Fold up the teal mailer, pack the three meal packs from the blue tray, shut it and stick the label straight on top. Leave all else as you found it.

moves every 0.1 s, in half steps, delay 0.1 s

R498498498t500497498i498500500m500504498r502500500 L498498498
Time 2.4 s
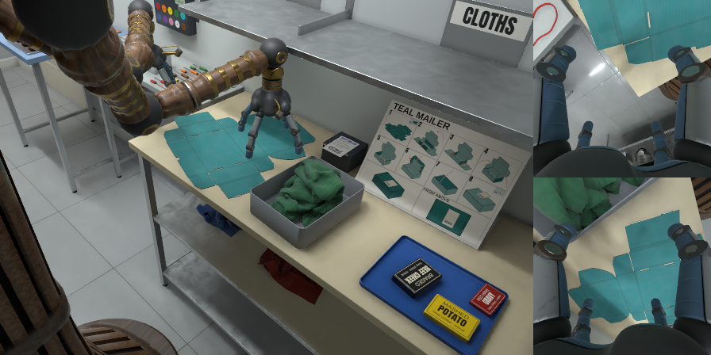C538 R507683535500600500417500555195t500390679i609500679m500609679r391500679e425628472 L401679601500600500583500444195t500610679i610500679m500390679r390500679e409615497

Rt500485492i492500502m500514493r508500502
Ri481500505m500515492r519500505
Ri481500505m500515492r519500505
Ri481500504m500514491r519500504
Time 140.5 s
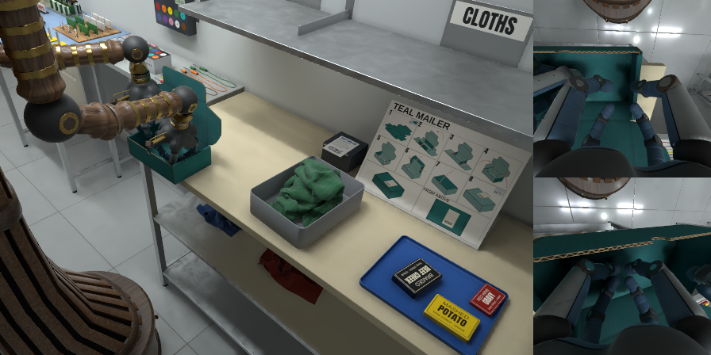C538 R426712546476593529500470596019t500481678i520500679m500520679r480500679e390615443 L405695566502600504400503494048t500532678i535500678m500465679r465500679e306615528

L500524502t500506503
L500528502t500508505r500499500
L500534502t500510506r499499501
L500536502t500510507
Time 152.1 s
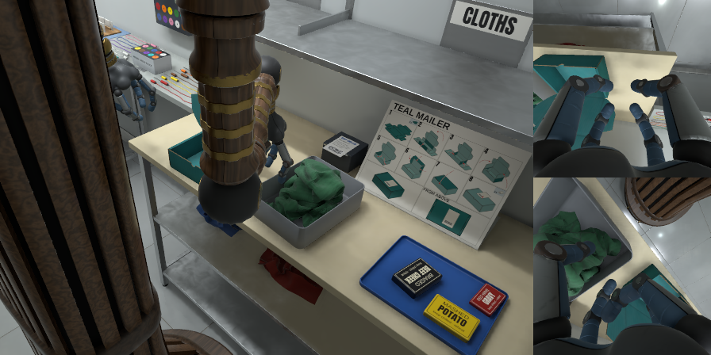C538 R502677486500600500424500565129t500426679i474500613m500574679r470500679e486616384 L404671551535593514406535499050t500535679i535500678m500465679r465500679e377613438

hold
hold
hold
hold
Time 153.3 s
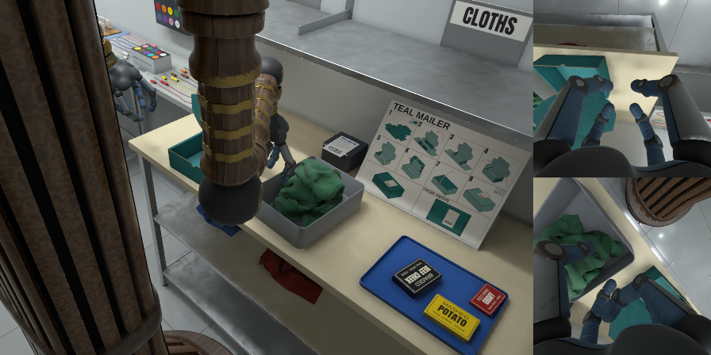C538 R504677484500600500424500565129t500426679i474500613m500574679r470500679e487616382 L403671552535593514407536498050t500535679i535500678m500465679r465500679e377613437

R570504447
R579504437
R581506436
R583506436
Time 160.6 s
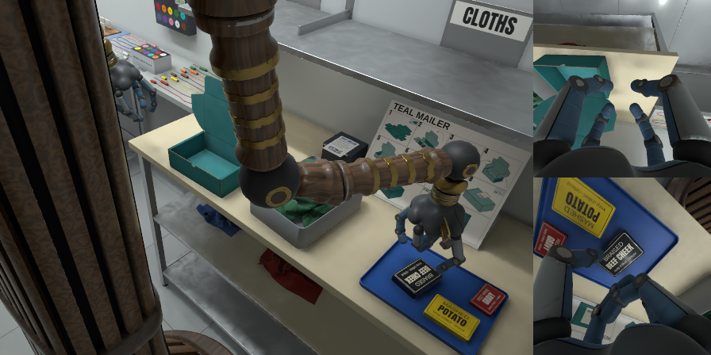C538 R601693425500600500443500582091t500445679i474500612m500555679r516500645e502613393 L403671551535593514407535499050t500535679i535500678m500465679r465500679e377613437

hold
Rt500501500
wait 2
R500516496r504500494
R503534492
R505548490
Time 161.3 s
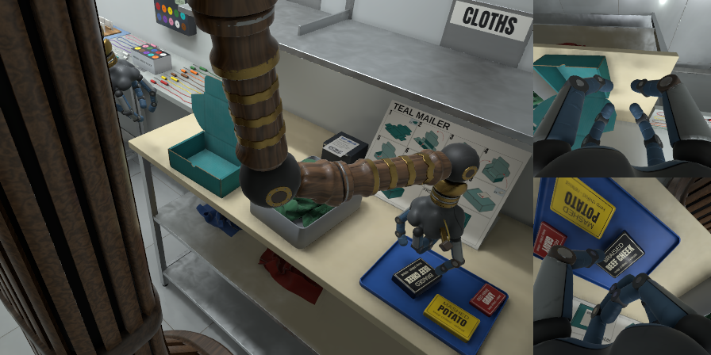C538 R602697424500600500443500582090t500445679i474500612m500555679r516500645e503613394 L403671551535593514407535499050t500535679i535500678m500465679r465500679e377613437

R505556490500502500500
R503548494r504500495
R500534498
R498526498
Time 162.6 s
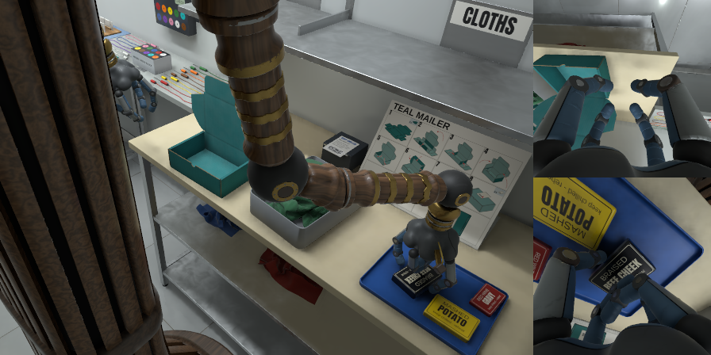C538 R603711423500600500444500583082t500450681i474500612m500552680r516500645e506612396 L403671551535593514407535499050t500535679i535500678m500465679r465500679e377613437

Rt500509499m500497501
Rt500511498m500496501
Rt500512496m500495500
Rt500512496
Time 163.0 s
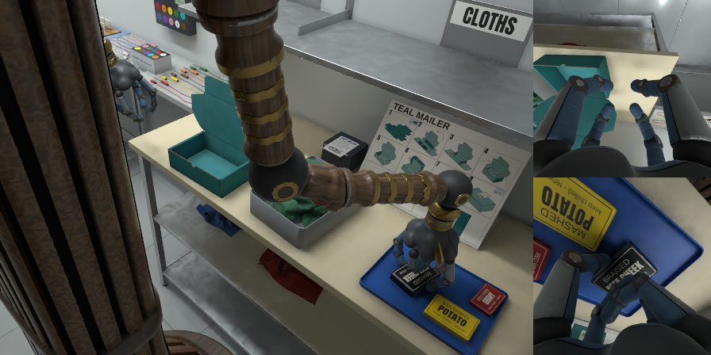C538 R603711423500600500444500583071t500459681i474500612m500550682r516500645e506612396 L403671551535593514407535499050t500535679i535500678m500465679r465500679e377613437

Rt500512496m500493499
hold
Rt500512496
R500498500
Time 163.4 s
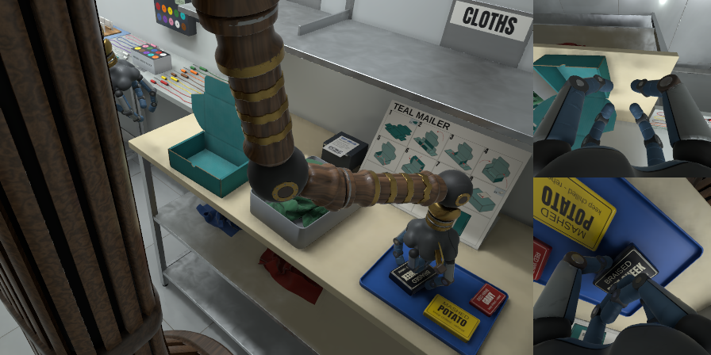C538 R603711423500600500444499583070t500463680i474500612m500553683r516500645e506612396 L403671551535593514407535499050t500535679i535500678m500465679r465500679e377613437

R500482500t500512495
R498464498
R496438500
R488422503 L496498498
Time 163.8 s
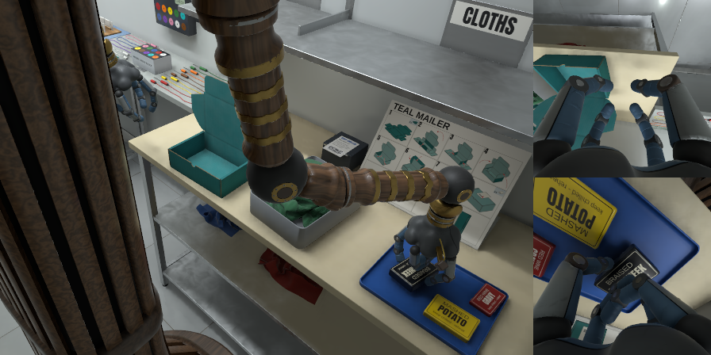C538 R603706423500600500444500583070t500466679i474500612m500556683r516500645e504613394 L403671551535593514406535499050t500535679i535500678m500465679r465500679e377613437

R466428517500498500500
R443446529
R424460541500496502500 L498500500
R415466546500494502500
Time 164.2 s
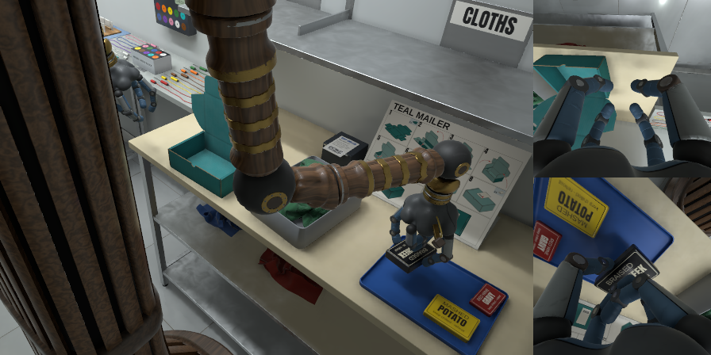C538 R592691429501600500442501582070t500467679i474500612m500556683r516500645e497615386 L403671551535593514407535499050t500535679i535500678m500465679r465500679e377613437

R411472551500494502500
R410476553
R412476558502496502500
R416472558502494502500
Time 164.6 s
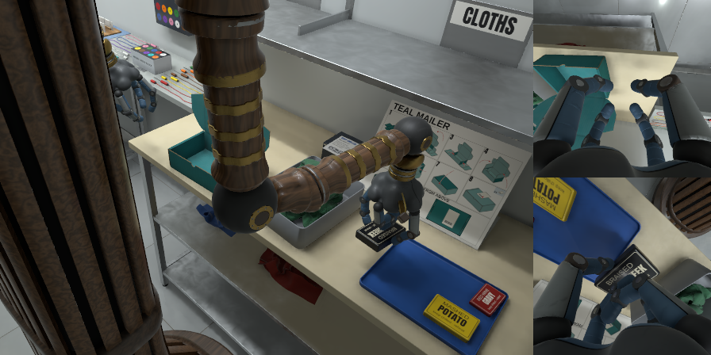C538 R572685441501600499439501579070t500467679i474500612m500556683r516500645e490616377 L403671552535593514407535499050t500535679i535500678m500465679r465500679e377613438

R416468556502494502500
R416468556502496502500
R414480558500496502500
R412490560500494502500e502500496
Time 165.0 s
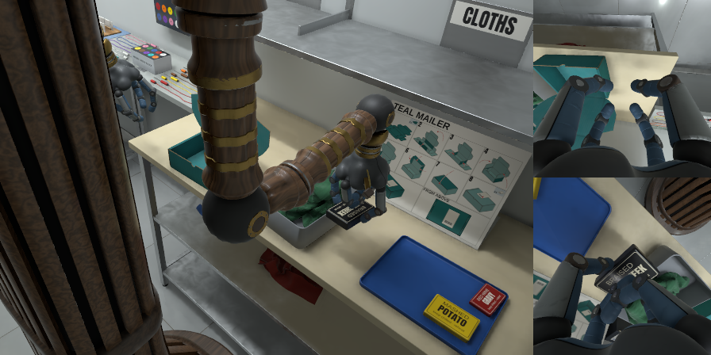C538 R557679452501600500437501577070t500467679i474500612m500556683r516500645e488616373 L403671552535593514407535499050t500535679i535500678m500465679r465500679e377613438

R412496560502494502500
R412498560502496502500
R414498558500496502500
R414498558500494502500
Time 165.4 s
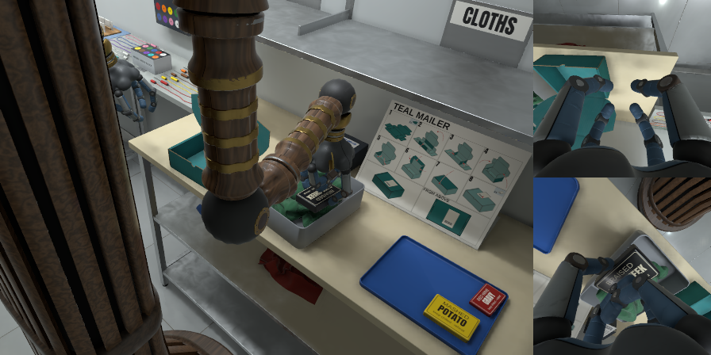C538 R537679466501600499434501575070t500467679i474500612m500556683r516500645e488616375 L403671552535593514407535498050t500535679i535500678m500465679r465500679e377613438

R412498558502494502500
R412498558502494500500
R414498558
R414498558502496502500
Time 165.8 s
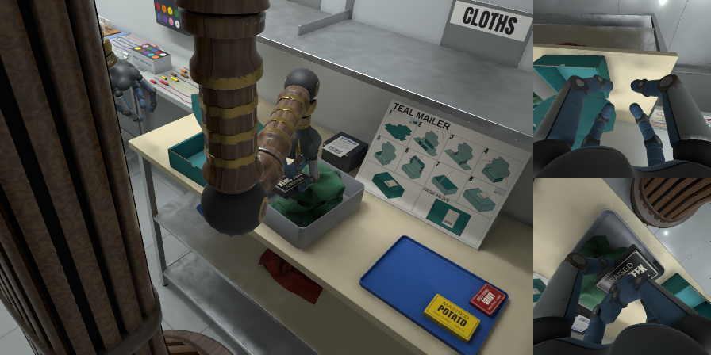C538 R518679479501600499431501572070t500467679i474500612m500556683r516500645e488616381 L403671552535593514407535498050t500535679i535500678m500465679r465500679e377613438

R412498558502494502500
R414498558502494502500
R416506560
R420514560500496500500
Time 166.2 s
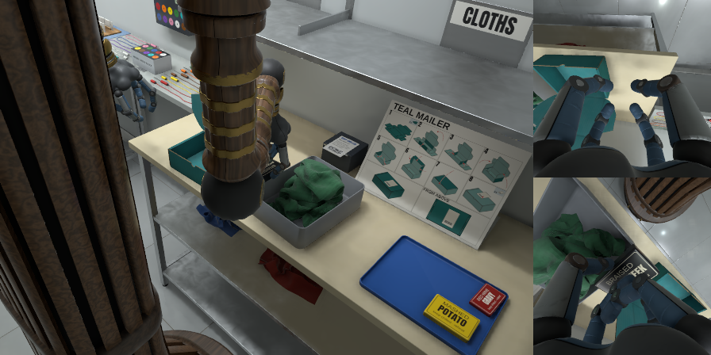C538 R497680494500600500428500570070t500467679i474500612m500556683r516500645e487615391 L403671552535593514407535498050t500535679i535500678m500465679r465500679e377613438

R420516562500494500500
R421514563
R421510565502496502500
R421506565
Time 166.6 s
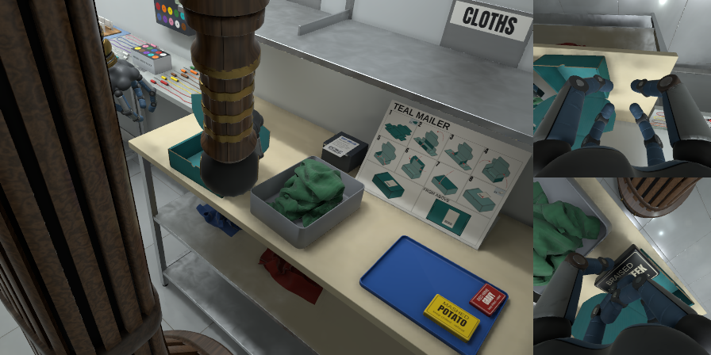C538 R479684509501600499426501567070t500467679i474500612m500556683r516500645e484612405 L403671552535593514407535498050t500535679i535500678m500465679r465500679e377613437

R421504565504496502500
R425504567e471474571
R439508572502498500500e470468581
R455512574e476464584
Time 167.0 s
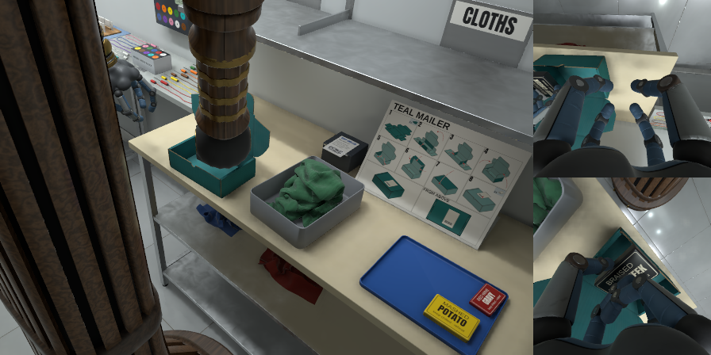C538 R465686522500600499425501566070t500467679i474500612m500556683r516500645e478606422 L403671552535593514407535498050t500535679i535500678m500465679r465500679e377612437

R476512560e485468567
R490508539e492474545
R500502516
hold
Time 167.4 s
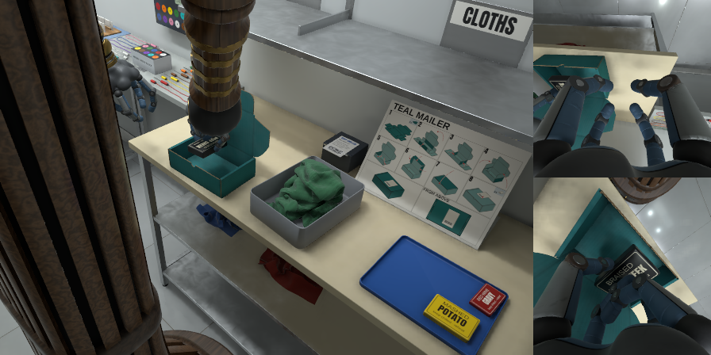C538 R459689534501600499425501566070t500467679i474500612m500556683r516500645e476601433 L403671552535593514407535498050t500535679i535500678m500465679r465500679e377612437

hold
hold
hold
hold
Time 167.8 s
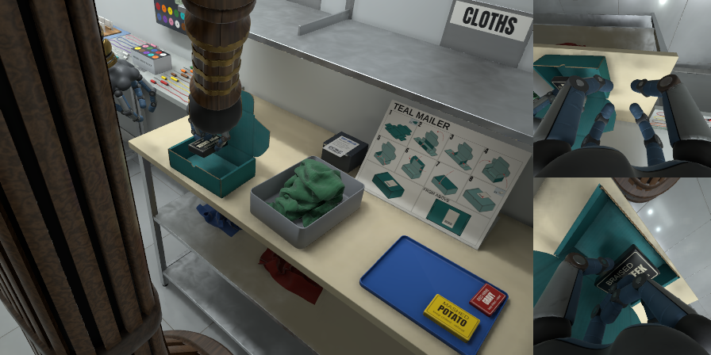C538 R460689534500600500425500566070t500467679i474500612m500556683r516500645e476601433 L403671552535593514407536499050t500535679i535500678m500465679r465500679e377612437

R500498500
L502498496
hold
hold
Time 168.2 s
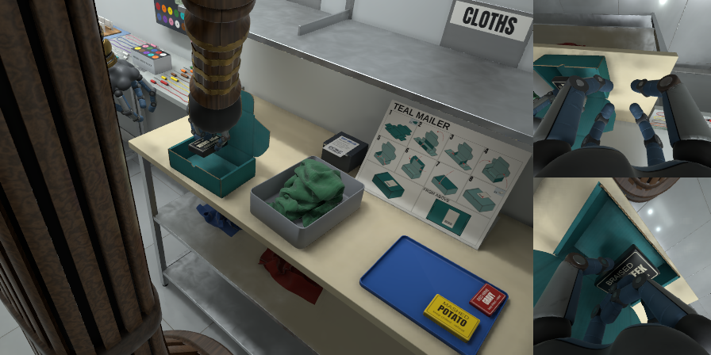C538 R460689535500600500425500566070t500467679i474500612m500556683r516500645e476601433 L403671552535593514407536498050t500535679i535500678m500465679r465500679e377612437

hold
hold
R502510496 L500498498
R502526496
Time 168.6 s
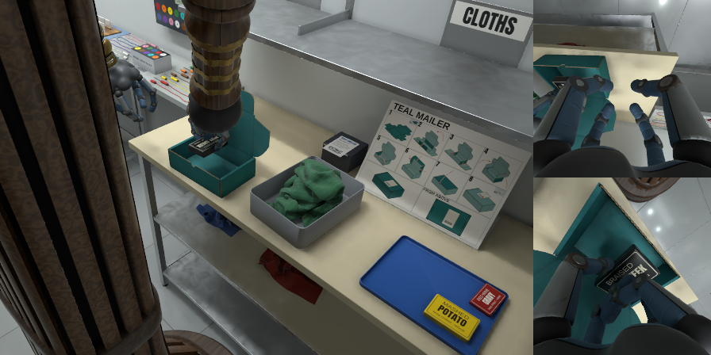C538 R460690535500600500425500566070t500467679i474500612m500556683r516500645e476601433 L403671552535593514407536498050t500535679i535500678m500465679r465500679e377612437

R505544494
R505554492
R505558490
R503556492
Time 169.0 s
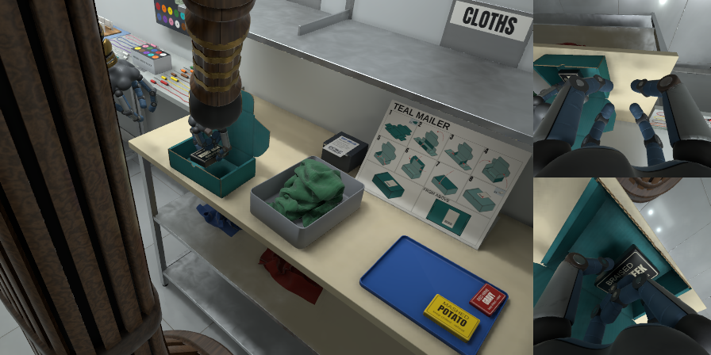C538 R461702534500600499425501566070t500467679i474500612m500556683r516500645e476599436 L403671552535593514407535498050t500535679i535500678m500465679r465500679e377612437

R503544494
R502532496
R501522494
R500514496
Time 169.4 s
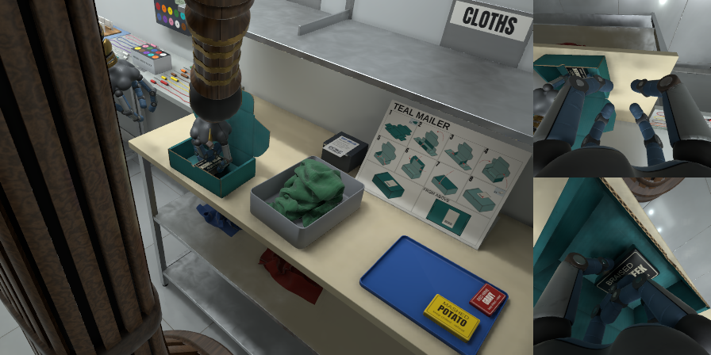C538 R461711533500600499425501566070t500467679i474500612m500556683r516500645e476597439 L403671552535593514407536498050t500535679i535500678m500465679r465500679e377612437

R500506498
hold
hold
hold
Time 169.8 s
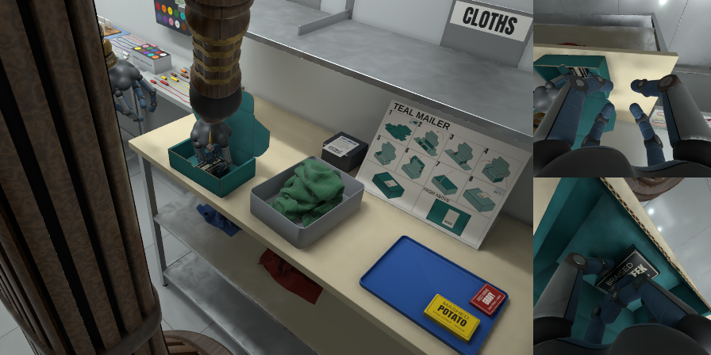C538 R461711533500600500425500566070t500467679i474500612m501556683r516500645e476597439 L403671552535593514407536499050t500535679i535500678m500465679r465500679e377612437

Rt500495499m500508501
hold
Rt500495499m500508501
R498498496t500491501m500505499
Rt500490502
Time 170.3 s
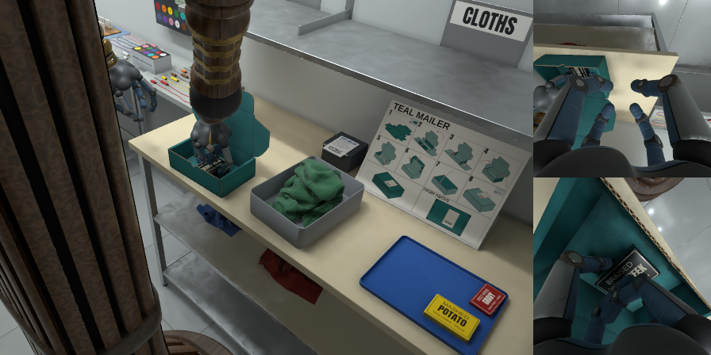C538 R461711533500600500425500566083t500461677i474500612m501564684r516500645e476597439 L403671552535593514407536498050t500535679i535500678m500465679r465500679e377612437

R500498496t500489502m499503499
Rt500489502m499503499
Rt500490501m500503499
Rt500491501m500503499
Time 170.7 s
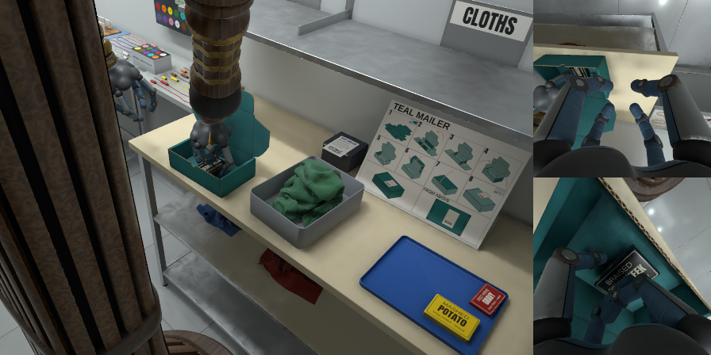C538 R461711533500600500425500566100t500447680i474500612m500567683r516500645e476597439 L403671552535593514407536498050t500535679i535500678m500465679r465500679e377612437

Rt500491500m500503499
Rt500492500m500503499
Rt500492499m500503498
Rt500492499m500503499
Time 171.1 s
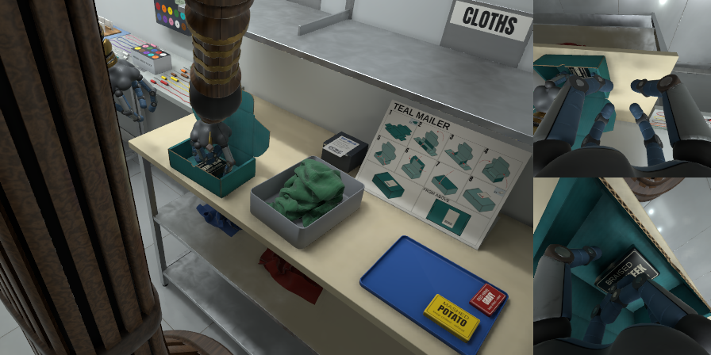C538 R461711533500600500425500566115t500436680i474500612m500570682r516500645e476597439 L403671552535593514407536498050t500535679i535500678m500465679r465500679e377612437

Rt500492499m500503499
Rt500493499m500503498
R500498496
hold
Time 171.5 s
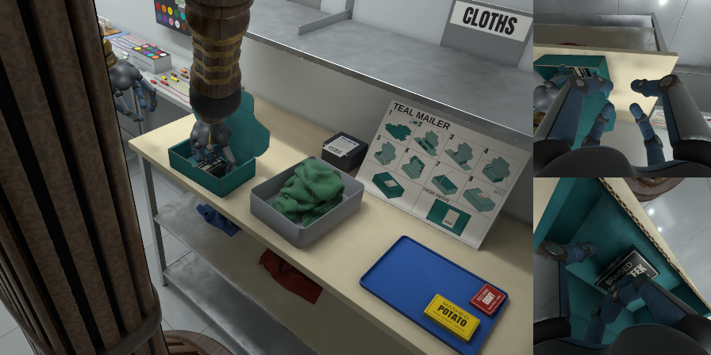C538 R461711533500600500425500566127t500426679i474500612m500573680r516500645e476597439 L403671552535593514407536498050t500535679i535500678m500465679r465500679e377612437

hold
hold
R498480498
R498458500
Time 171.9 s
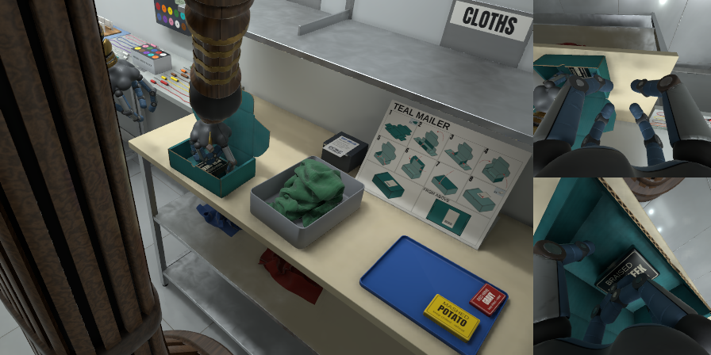C538 R461710533500600500425500566130t500425679i474500612m500574679r516500645e476598438 L403671552535593514407536498050t500535679i535500678m500465679r465500679e377612437

R496432502
R494416499
R497414492
R502426476
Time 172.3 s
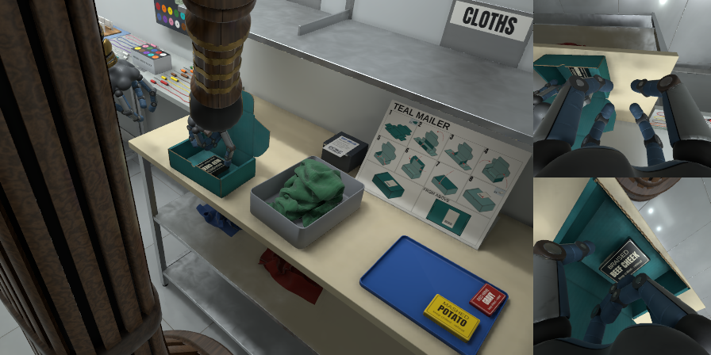C538 R460693533500600500425500566130t500425679i474500612m500575679r516500645e477602432 L403671552535593514407536499050t500535679i535500678m500465679r465500679e377612437

R515446449
R532466425
R554480417
R572488421
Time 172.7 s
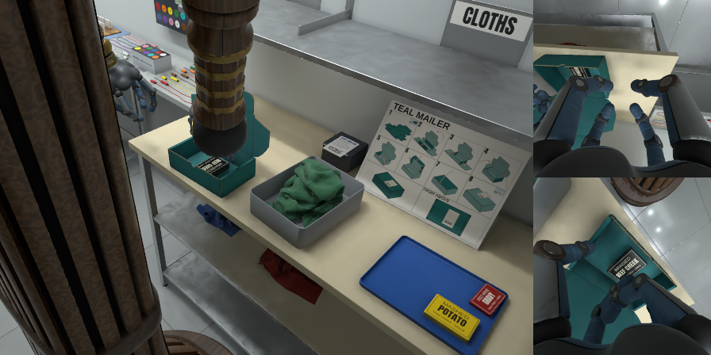C538 R467685520500600501425500566130t500425679i474500612m500575679r516500645e480609416 L403671552535593514407536499050t500535679i535500678m500465679r465500679e377613437

R580494425
R581494428
R581490428
R579486427498502500500
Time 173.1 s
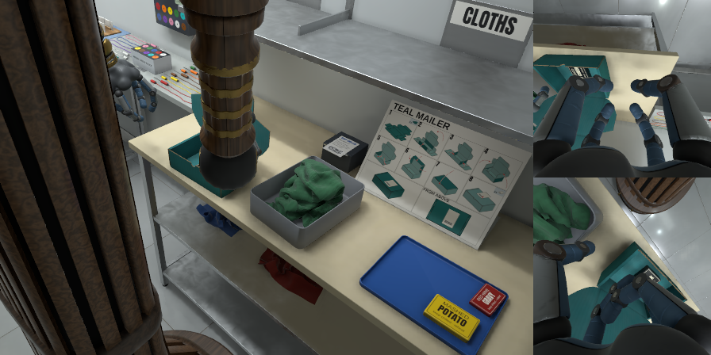C538 R486682503500600501425499566130t500425679i474500612m500575679r516500645e485614400 L403671552535593514407536499050t500535679i535500678m500465679r465500679e377613437

R579482429
R579480429
R579486429
R581496430
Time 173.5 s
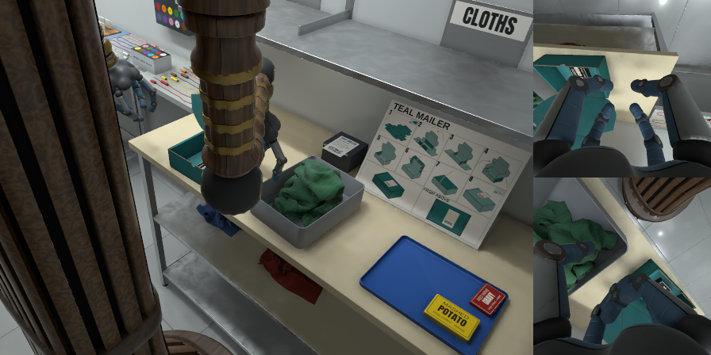C538 R501679489499600500425499566130t500425679i474500612m500575679r516500645e487615386 L403671552535593514407536499050t500535679i535500678m500465679r465500679e377613438

R581500430
R581500428
R581500430
R581500430500502498500e506500460
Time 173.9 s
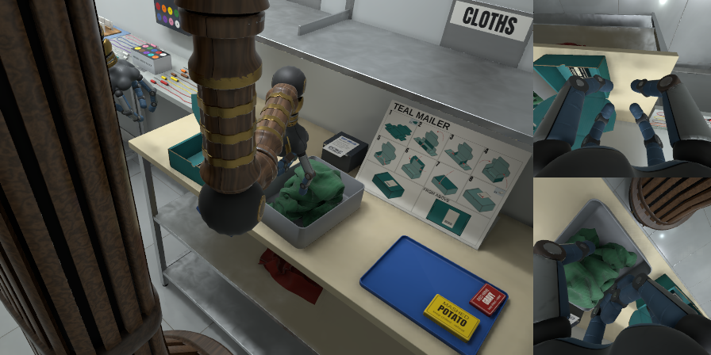C538 R521679473499600500425499566130t500425679i474500612m500575679r516500645e487616376 L403671552535593514407536499050t500535679i535500678m500465679r465500679e377613438

R581500430e508498463
R579500429
R581500430
R581500430498502500500
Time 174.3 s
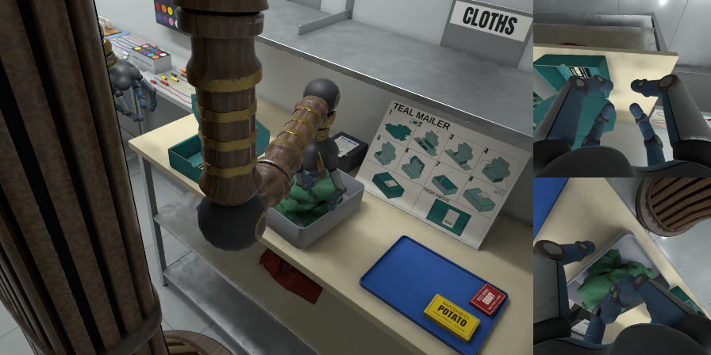C538 R539679457500600500426499567130t500425679i474500612m500575679r516500645e488615368 L403671552535593514407536499050t500535679i535500678m500465679r465500679e377613438

R581500432
R579504431
R577516431
R577528431500502498500
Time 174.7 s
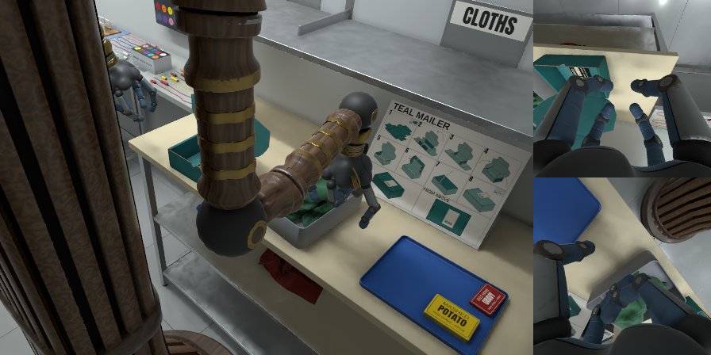C538 R557682443499600500426499567130t500425679i474500612m500575679r516500645e488615366 L403671552535593514407536499050t500535679i535500678m500465679r465500679e377613438

R577528433
R577522433
R577512431
R579506431
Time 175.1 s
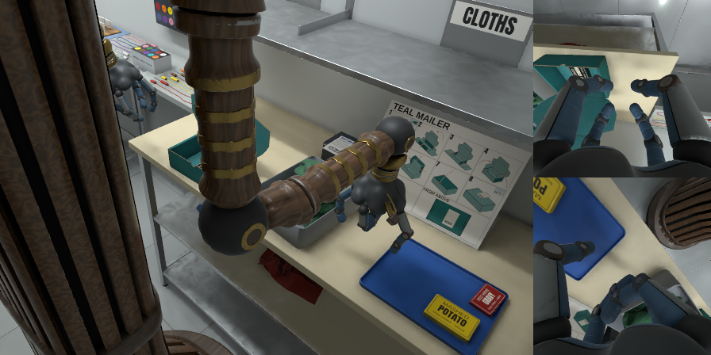C538 R572686430499600500426499568130t500425679i474500612m500575679r516500645e489615368 L403671552535593514407536499050t500535679i535500678m500465679r465500679e377613438

R579504431
R579504431498502498500
R581506432
R581508434
